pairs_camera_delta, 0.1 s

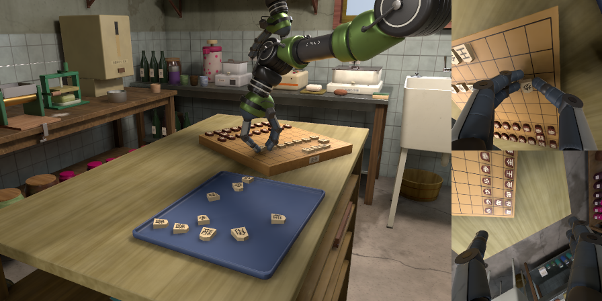R 148 -309 1251, -20 87 45, -70 -45 56, 126, tips 0 -75 146, 12 74 147, -12 74 147. L 101 -13 994, 19 89 43, -94 29 -18, 16, tips 0 17 145, 12 -13 146, -12 -18 146. Base. Camera 349, -1 -95 -31

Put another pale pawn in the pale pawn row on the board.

R: position x=+0 y=+0 z=+0 rotation rx=+0.0 ry=+0.0 rz=+0.0 | L: position x=+0 y=-8 z=-3 rotation rx=+0.0 ry=+0.0 rz=+0.0 grip=+8 thumb thumb_x=+0 thumb_y=+4 thumb_z=+0 index index_x=+0 index_y=-6 index_z=+0 middle middle_x=+0 middle_y=-4 middle_z=+0 | base forward=+0 left=+0 turn_left=+0.0
